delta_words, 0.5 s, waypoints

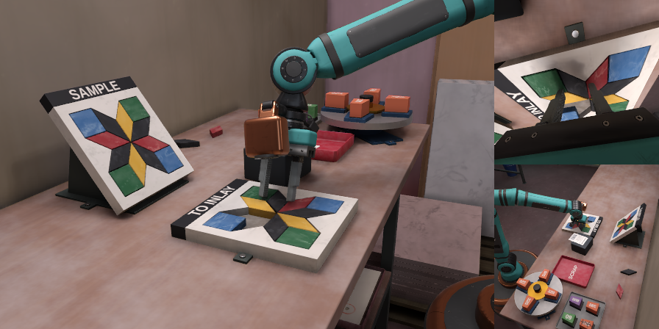R 47 326 753, -16 94 -31, 88 0 -47, 45. Camera 367, -1 34 94, 100 3 0

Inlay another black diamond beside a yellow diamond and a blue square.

R left 12 up 15 away 13 tipaway 0 open 7
